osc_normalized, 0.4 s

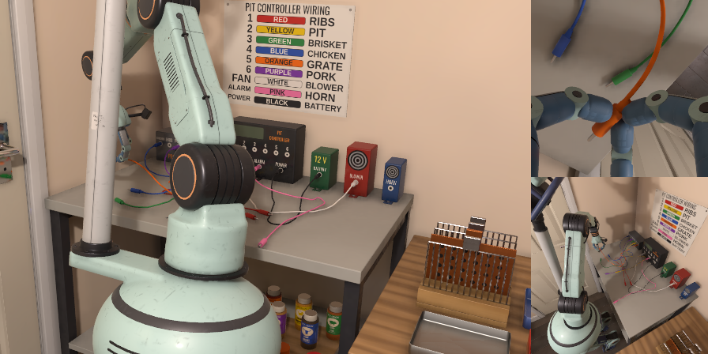R 246 441 110, 2 -15 -99, -99 -15 0, 7, tips 0 -15 131, 9 6 131, -7 6 131. Base. Camera -882 -491 529, 87 39 -30, 42 -90 4

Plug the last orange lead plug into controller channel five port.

[0.423, -0.385, 0.090, 0.076, -0.007, -0.724, 1.00, 0.000, 0.000, 0.000, 0.002, -0.008, -0.003, 0.000, 0.000, 0.000, 0.000, 0.000, 0.000]
